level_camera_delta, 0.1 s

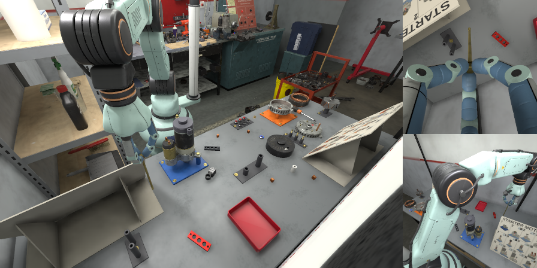R -150 313 298, 0 100 1, 91 0 -42, 6, tips 0 -11 145, 9 6 146, -10 5 146. Base. Camera 658, -1 65 76, 100 1 0

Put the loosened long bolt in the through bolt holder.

R481522457499530501494t500507496i490495494m510495495 B500500500
